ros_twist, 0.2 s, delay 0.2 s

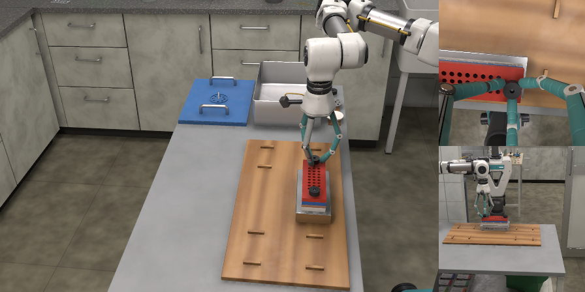R 445 -92 102, 0 0 -100, -56 -83 0, 23, tips 0 -17 200, 15 9 200, -16 9 200. Camera 659 1005 889, 2 -83 -56, -100 0 -4

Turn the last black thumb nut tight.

twist: {linear: {x: 0.000, y: 0.002, z: 0.000}, angular: {x: 0.01, y: 0.00, z: -2.25}}
gripper: {position: 0.006}
thumb: {thumb_x: 0.000, thumb_y: 0.055, thumb_z: -0.021}
index: {index_x: -0.070, index_y: -0.038, index_z: -0.031}
middle: {middle_x: 0.067, middle_y: -0.037, middle_z: -0.031}
